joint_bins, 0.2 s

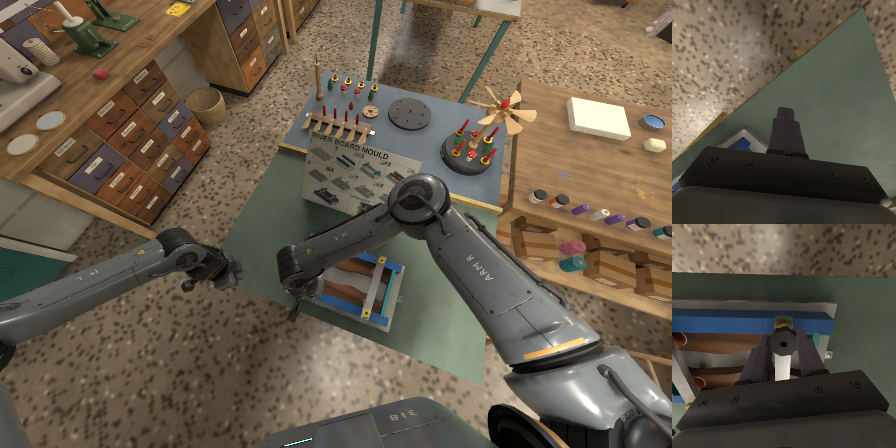R joints 78 -4 -119 92 -62 -13 -154, 321 55 933, 0 1 -100, 34 94 1, 34. L joints 79 50 -114 104 -59 -14 61, 408 283 952, 0 0 -100, 99 17 0, 0. Torso joints 597. Base. Head -12 67. Camera 217 -12 1706, 38 -8 -92, -20 -98 0

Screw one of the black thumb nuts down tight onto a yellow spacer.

126 127 126 125 130 127 126 0 128 128 128 128 128 128 128 0 128 128 128 128 128 128
